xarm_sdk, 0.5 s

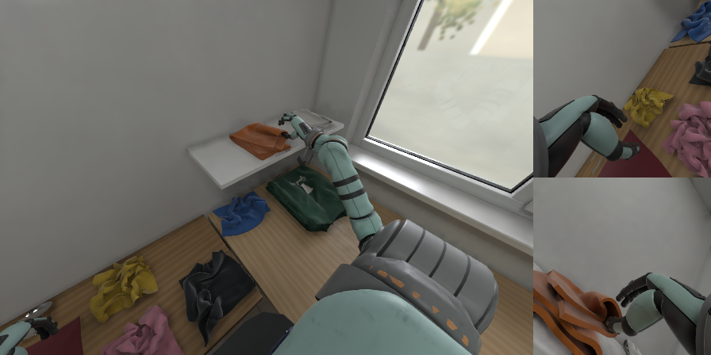R 473 -480 1253, 86 -4 -50, 50 -3 86, 28, tips 13 19 104, 18 60 105, 4 59 105. L 373 241 1054, 0 0 -100, -98 20 0, 36, tips 13 -15 104, 17 -64 105, 3 -63 105. Base. Head -40 40. Camera 64 -55 1533, 58 -49 -65, -64 -77 1
right.set_servo_cartesian([473.2, -479.9, 1253.2, 120.2, 0.0, 87.1])
right.set_gripper_position(294)
right.move_thumb(12.6, 19.1, 104.3)
right.move_index(17.5, 60.1, 105.1)
right.move_middle(3.6, 59.2, 105.1)
left.set_servo_cartesian([372.7, 241.1, 1053.7, -179.9, 0.1, -101.8])
left.set_gripper_position(380)
left.move_thumb(12.9, -15.0, 104.0)
left.move_index(17.5, -63.8, 104.8)
left.move_middle(3.1, -63.5, 105.2)
base.move(0.0, 0.0, 0.0)
head.move(-40.0, 40.1)

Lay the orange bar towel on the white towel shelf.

right.set_servo_cartesian([486.9, -479.5, 1253.8, 120.3, 0.1, 87.0])
right.set_gripper_position(300)
right.move_thumb(12.7, 18.9, 104.3)
right.move_index(17.5, 60.7, 105.1)
left.set_servo_cartesian([372.9, 241.4, 1053.4, -179.9, 0.1, -101.8])
left.set_gripper_position(382)
left.move_thumb(13.0, -14.9, 104.0)
left.move_middle(3.0, -63.6, 105.2)
base.move(-0.1, 0.0, 0.0)
head.move(-39.9, 40.1)
